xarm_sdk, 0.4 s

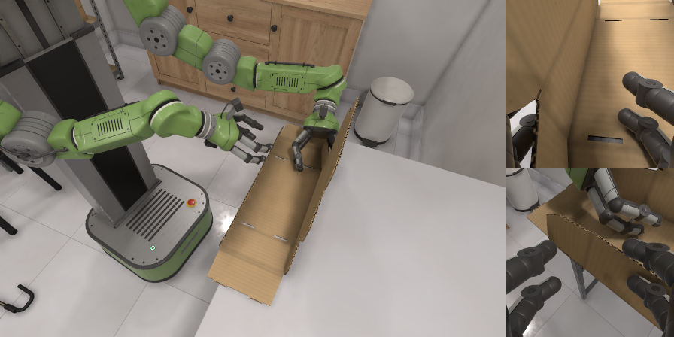R 480 129 852, 53 62 -57, 76 -65 0, 54, tips 18 -35 147, 18 35 147, -18 42 148, -18 -35 147. L 629 156 814, 27 -87 -41, -96 -25 -11, 53, tips 18 35 147, 18 -34 147, -18 -35 147, -18 35 147. Base. Camera 716 -317 1383, -30 53 -79, 86 52 2
right.set_servo_cartesian([479.6, 128.6, 851.8, 179.9, -55.1, 49.4])
right.set_gripper_position(365)
right.move_thumb(18.4, -34.8, 146.9)
right.move_index(18.4, 35.4, 146.6)
right.move_middle(-18.4, 42.1, 147.6)
right.move_ring(-18.4, -35.1, 147.0)
left.set_servo_cartesian([628.7, 155.8, 813.6, -164.8, -64.9, -89.2])
left.set_gripper_position(360)
left.move_thumb(18.4, 34.9, 146.6)
left.move_index(18.4, -34.5, 146.8)
left.move_middle(-18.4, -35.0, 146.7)
left.move_ring(-18.4, 34.7, 146.5)
base.move(0.0, 0.0, 0.0)

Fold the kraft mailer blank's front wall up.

right.set_servo_cartesian([456.2, 125.8, 853.1, 180.0, -54.9, 49.6])
right.set_gripper_position(363)
right.move_thumb(18.4, -34.7, 146.9)
right.move_index(18.4, 35.7, 146.5)
right.move_middle(-18.4, 40.7, 147.1)
right.move_ring(-18.4, -34.3, 146.3)
left.set_servo_cartesian([625.8, 154.3, 794.6, -163.3, -63.7, -90.5])
left.set_gripper_position(257)
left.move_thumb(18.4, 34.8, 146.6)
left.move_index(18.4, -28.9, 145.4)
left.move_middle(-18.4, -35.5, 146.1)
left.move_ring(-18.4, 38.8, 147.8)
base.move(-0.1, -0.1, 0.0)
